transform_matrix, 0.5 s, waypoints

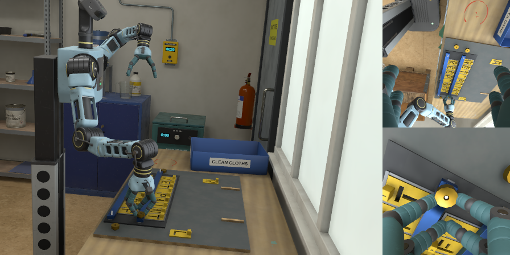R 322 -549 51, -4 7 -100, -95 -32 2, 18, tips 18 -17 130, 19 17 131, -19 5 127, -19 -5 127. L 301 141 444, -1 -34 -94, 100 0 -1, 112, tips 19 66 131, 19 -66 131, -19 -66 131, -19 66 131. Base. Camera 330 -1801 652, 12 97 -23, 99 -10 7
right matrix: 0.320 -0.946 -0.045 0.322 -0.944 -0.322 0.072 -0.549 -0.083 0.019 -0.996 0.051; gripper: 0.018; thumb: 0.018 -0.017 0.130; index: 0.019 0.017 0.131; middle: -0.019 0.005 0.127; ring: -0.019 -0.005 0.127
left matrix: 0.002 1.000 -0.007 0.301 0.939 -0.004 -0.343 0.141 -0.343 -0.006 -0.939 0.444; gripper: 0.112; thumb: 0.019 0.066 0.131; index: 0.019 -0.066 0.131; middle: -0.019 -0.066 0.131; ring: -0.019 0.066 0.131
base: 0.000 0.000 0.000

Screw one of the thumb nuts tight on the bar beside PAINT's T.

right matrix: 0.019 -1.000 -0.021 0.329 -0.997 -0.020 0.076 -0.551 -0.077 0.020 -0.997 0.052; gripper: 0.003; thumb: 0.018 0.005 0.120; index: 0.019 -0.016 0.111; middle: -0.019 -0.015 0.113; ring: -0.019 0.016 0.113
left matrix: 0.002 1.000 -0.007 0.302 0.940 -0.004 -0.342 0.140 -0.342 -0.006 -0.940 0.444
